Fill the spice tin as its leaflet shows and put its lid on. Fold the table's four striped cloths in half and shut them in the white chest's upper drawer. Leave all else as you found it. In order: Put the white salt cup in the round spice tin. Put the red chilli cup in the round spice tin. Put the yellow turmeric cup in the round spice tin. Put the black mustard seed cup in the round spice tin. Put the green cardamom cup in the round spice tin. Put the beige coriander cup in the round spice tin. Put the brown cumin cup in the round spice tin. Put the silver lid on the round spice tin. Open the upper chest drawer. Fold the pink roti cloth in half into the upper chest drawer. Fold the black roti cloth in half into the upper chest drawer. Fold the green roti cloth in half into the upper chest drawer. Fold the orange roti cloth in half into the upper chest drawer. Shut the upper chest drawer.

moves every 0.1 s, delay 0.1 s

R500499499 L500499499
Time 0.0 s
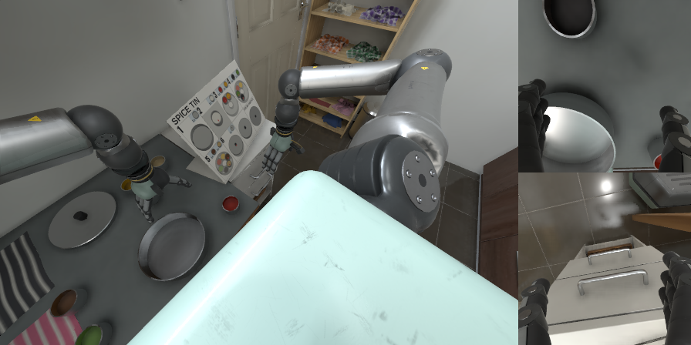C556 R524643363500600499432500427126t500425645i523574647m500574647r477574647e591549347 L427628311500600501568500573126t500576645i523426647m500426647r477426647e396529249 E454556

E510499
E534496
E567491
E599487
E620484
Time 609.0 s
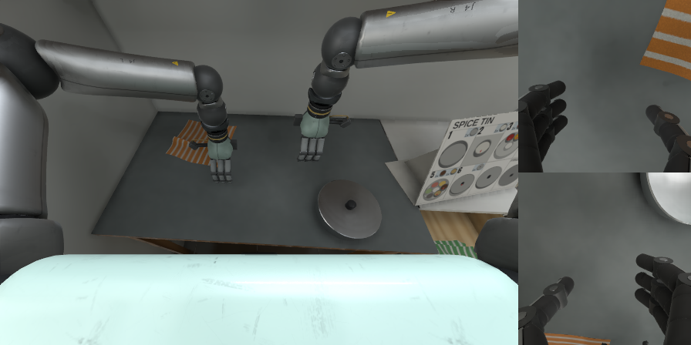C558 R536614346500600500496500400072t500454645i523544646m500544646r477544646e595515309 L470632342500600491504509599088t500556645i523451646m500451647r477451647e411531315 E500558

R468510513500506500500 L492497526502506499500i500501500m500500499r500501500
R469509513500506500500 L492497526502506499500t500495501i500506500m500506500r500506500e508496502
R468509513500506500500 L492497527502506500500t500501500i500501500m500501500r500501500
R468509514500506500500 L492497527502506500500t500499500i500501500m500501500r500501500
R469510514500506501500 L492498526502506500500t500497500i500501500m500502500r500501500
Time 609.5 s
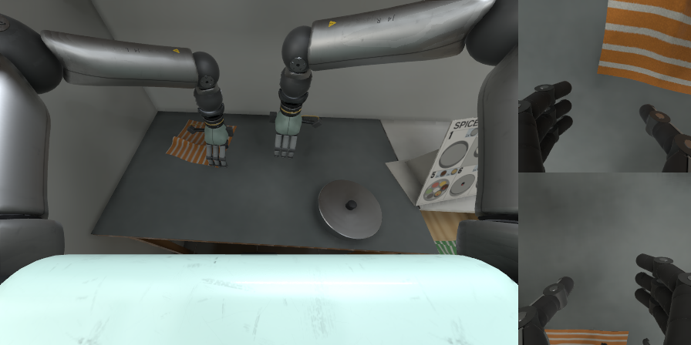C558 R519620353501600499484499401072t500454645i523544646m500544646r477544646e577521317 L465630357500600493516507599080t500552645i523454647m500454647r477454647e415530316 E500558

R468510513500506501500e464510509 L492498526502506500500t500484499i500508500m500508500r500508500
R470510513501506500500 L493497526502506500500t500498500i500499500m500500501r500499500
R470509513501505500500 L493497525502505499500t500500499i500498500m500498500r500498500
R470509513500505500500 L492497525502505499500t500505500
R469510513500506500500 L492497525502506500500
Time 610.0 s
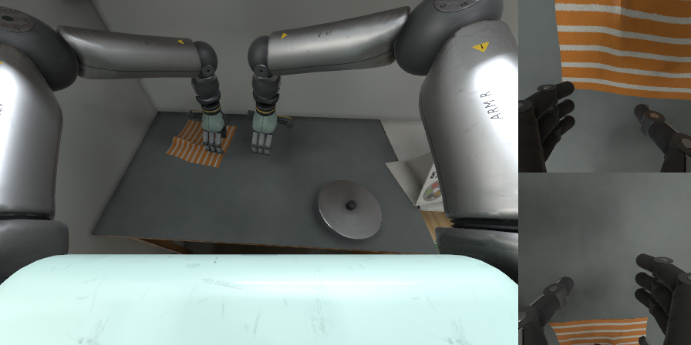C558 R502626361500600498474498404072t500454645i523544646m500544646r477544646e558527321 L461630372500600496526504596075t500547645i523455647m500455647r477455647e420530318 E500558

R470509513500506501500 L493497525502506500500t500501500
R475508510500505501500 L494498522501505500500
R484505506501503500500 L497498514501503500500
R493502503 L499498506501502500500
R499499501
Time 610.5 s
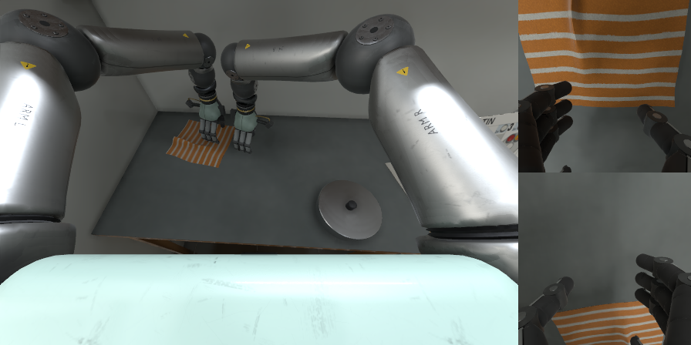C558 R490630366500600498466498406072t500454645i523544646m500544646r477544646e543533320 L458629381500600498534502594076t500548645i523454647m500454647r477454647e427531319 E500558

R500499499
hold
hold
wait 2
R503499498
hold
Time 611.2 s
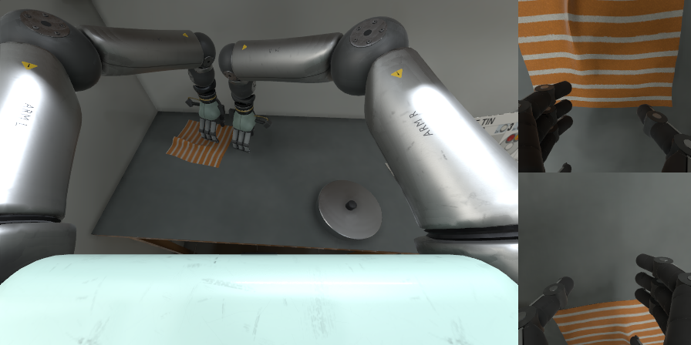C558 R490630366500600498467498406072t500454645i523544646m500544646r477544646e543533320 L458629382500600498534502594076t500548645i523454647m500454647r477454647e427531319 E500558

R502499499
hold
hold
B501501501
B506508509
B516519522
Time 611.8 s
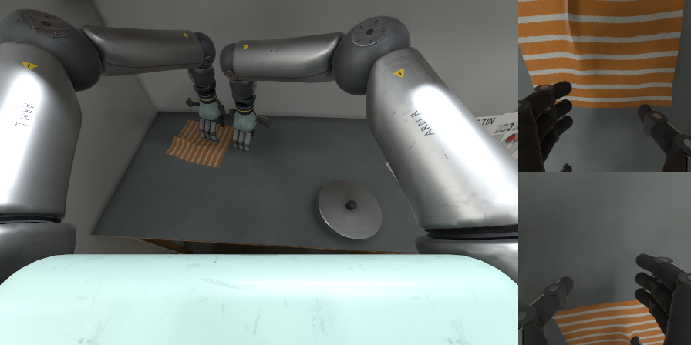C558 R490630367500600498467498406072t500454645i523544646m500544646r477544646e542533321 L458628382499600498534502594076t500548645i523454647m500454647r477454647e425531320 E500558

B524531534
B527535539
B525532535
B517521524
B507509510
